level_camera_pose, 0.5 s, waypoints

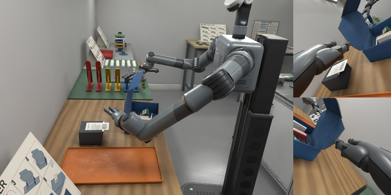R -54 567 1623, -28 88 -38, -51 -48 -71, 47, tips 71 87 86, 34 144 95, 6 156 97, -22 148 93. L -99 577 1037, -21 88 42, 41 47 -78, 47, tips 72 -87 86, 33 -143 96, 6 -157 97, -22 -148 93. Base. Camera 693, 2 37 93, 100 -5 0
R487642656472588462449452429047t500500500i500500500m500500500r500500500 L475644509479588542541547422047t500500500i500500500m500500500r500500500 B500500500

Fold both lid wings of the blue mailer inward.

R486642645i500502497r500500501 L476645520479588542541547422047i500498496m500499500
